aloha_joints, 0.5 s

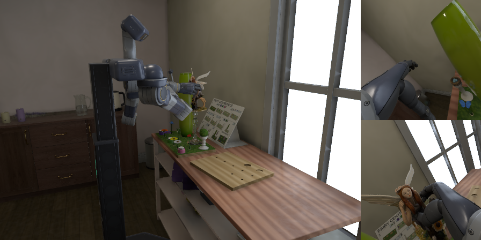R joints -45 67 -51 58 -34 -97 145, 508 274 403, 81 49 -33, 56 -81 18, 32, tips 15 22 124, 23 68 125, 5 70 125, -10 43 56, -22 41 51. L joints 90 38 -25 121 36 -87 0, 343 561 371, 38 29 -88, -70 -54 -48, 96, tips 15 28 113, 21 -122 114, 4 -123 115, -13 -122 112, -29 -119 90. Torso joints 652. Base. Camera -208 -1290 638, 35 90 -25, 93 -36 -2
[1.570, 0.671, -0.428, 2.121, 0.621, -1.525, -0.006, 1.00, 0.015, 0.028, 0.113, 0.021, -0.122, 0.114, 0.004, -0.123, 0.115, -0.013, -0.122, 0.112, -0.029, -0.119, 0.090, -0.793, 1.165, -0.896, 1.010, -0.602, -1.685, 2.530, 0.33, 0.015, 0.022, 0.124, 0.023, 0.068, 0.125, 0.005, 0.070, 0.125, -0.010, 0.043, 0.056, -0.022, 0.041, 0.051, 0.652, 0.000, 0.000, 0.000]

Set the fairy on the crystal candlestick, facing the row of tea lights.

[1.571, 0.671, -0.428, 2.120, 0.621, -1.524, -0.007, 1.00, 0.015, 0.028, 0.113, 0.021, -0.122, 0.114, 0.004, -0.123, 0.115, -0.013, -0.123, 0.111, -0.029, -0.120, 0.089, -0.793, 1.150, -0.899, 1.005, -0.609, -1.678, 2.547, 0.18, 0.020, 0.064, 0.106, 0.021, 0.047, 0.118, 0.006, 0.050, 0.117, -0.010, 0.043, 0.056, -0.022, 0.041, 0.051, 0.652, 0.000, 0.000, 0.000]
